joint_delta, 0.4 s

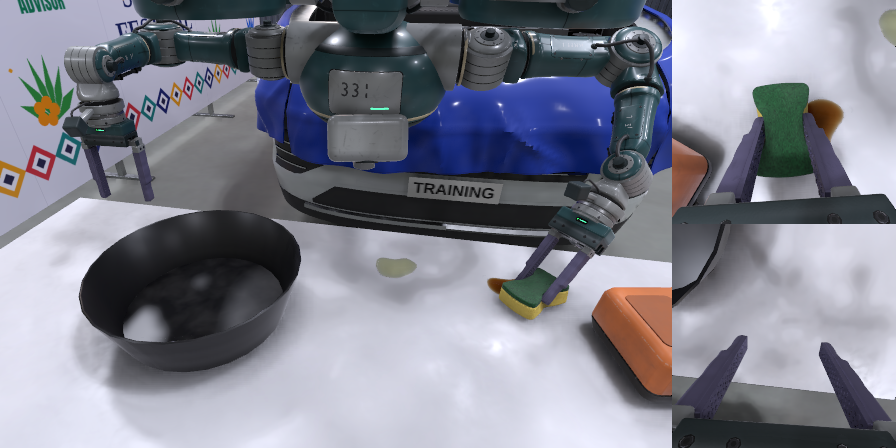R joints 85 103 -85 109 -89 88 5, 225 -439 860, 4 0 -100, 2 -100 0, 80. L joints 63 101 -103 111 -43 28 -84, 267 309 776, 43 -51 -75, -77 -64 -1, 40. Torso joints 464. Camera 825 80 1221, -83 -15 -53, -18 98 0

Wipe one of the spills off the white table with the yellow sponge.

R499501497500499496499500 L481561435644405398550498 T502
